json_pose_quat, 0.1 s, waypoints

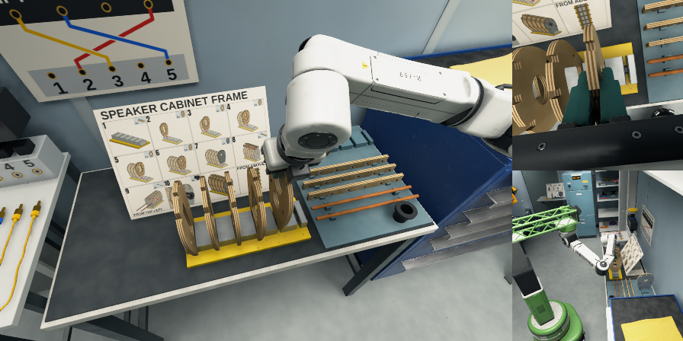R 701 -126 230, 35 -19 -92, -50 -86 -1, 13. Base. Head -44 50. Camera 498 141 626, 46 -45 -77, -69 -72 0
{"arm": {"position": [0.701, -0.126, 0.230], "rotation": [0.049, 0.945, -0.256, 0.196], "gripper": 0.013}, "base": [0.000, 0.000, 0.000], "head": [-0.768, 0.874]}

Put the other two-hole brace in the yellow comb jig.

{"arm": {"position": [0.701, -0.126, 0.215], "rotation": [0.051, 0.944, -0.259, 0.200], "gripper": 0.000}, "head": [-0.757, 0.871]}
